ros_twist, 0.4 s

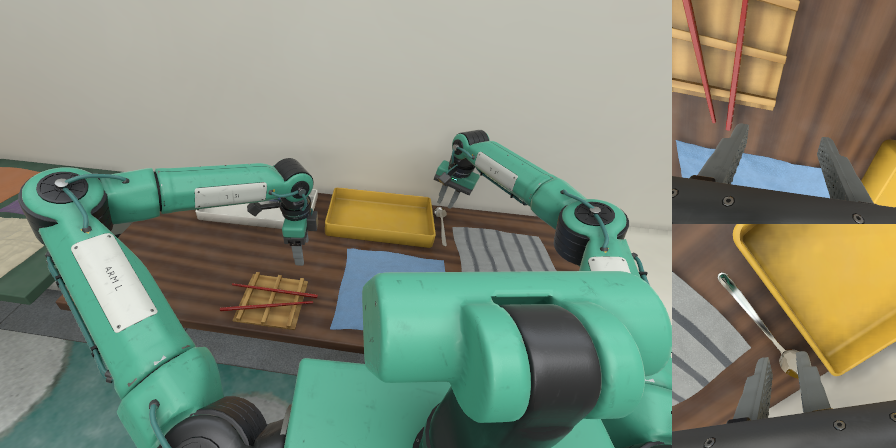R 840 -167 103, 17 5 -98, 46 88 13, 24. L 561 232 114, 8 -6 -99, 100 1 8, 66. Base. Camera -68 114 698, 78 5 -62, 9 -100 4

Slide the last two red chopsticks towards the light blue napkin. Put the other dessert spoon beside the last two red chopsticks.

right_twist: {linear: {x: 0.012, y: -0.020, z: -0.035}, angular: {x: -0.24, y: 0.00, z: 0.65}}
right_gripper: {position: 0.024}
left_twist: {linear: {x: -0.155, y: 0.062, z: -0.051}, angular: {x: 0.10, y: 0.15, z: 0.05}}
left_gripper: {position: 0.066}
cmd_vel: {linear: {x: 0.000, y: 0.000}, angular: {z: 0.000}}
